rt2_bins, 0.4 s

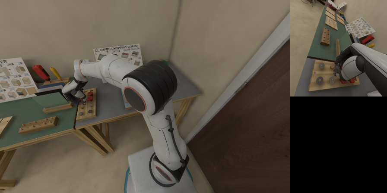R 559 406 88, 3 2 -100, 43 90 3, 18, tips 22 47 176, 33 87 178, 9 86 177, -14 58 82, -31 59 75. Base. Head -19 47. Camera 17 132 595, 65 -23 -73, -33 -94 0

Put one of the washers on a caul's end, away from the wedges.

0 151 62 139 128 127 126 248 128 128 128 128 128 128 128 128 128 128 129 127 128 129 127 128 128 128 128 128
